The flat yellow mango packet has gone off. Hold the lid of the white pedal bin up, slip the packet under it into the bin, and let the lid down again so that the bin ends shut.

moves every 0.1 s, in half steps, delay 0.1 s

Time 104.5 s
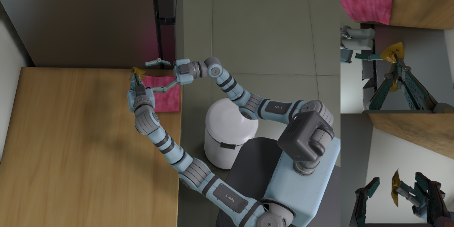C562 R471866479403492479518529406085e567912472 L459853469477536590403491478002e509871389

hold
hold
hold
hold
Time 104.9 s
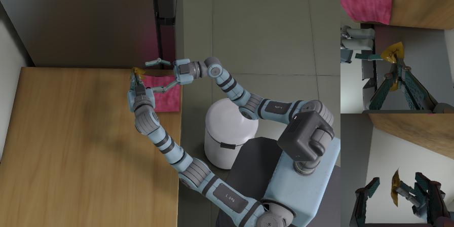C562 R471866479403492479518529406085e567912472 L459853469477536590403491478002e509871389

hold
hold
hold
hold
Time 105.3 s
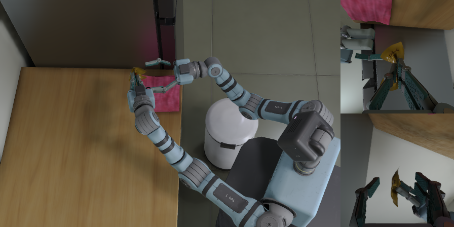C562 R471866479403492479518529406085e567912472 L459853469477536590403491478002e509871389

hold
hold
hold
hold
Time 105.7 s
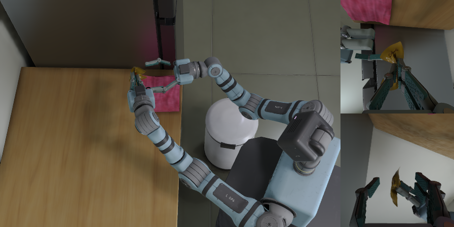C562 R471866479403492479518529406085e567912472 L459853469477536590403491478002e509871389

hold
hold
hold
hold
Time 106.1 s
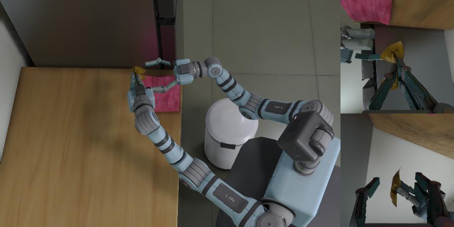C562 R471866479403492479518529406085e567912472 L459853469477536590403491478002e509871389

hold
hold
hold
hold
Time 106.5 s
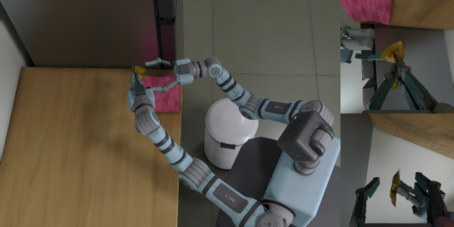C562 R471866479403492479518529406085e567912472 L459853469477536590403491478002e509871389

hold
hold
hold
hold
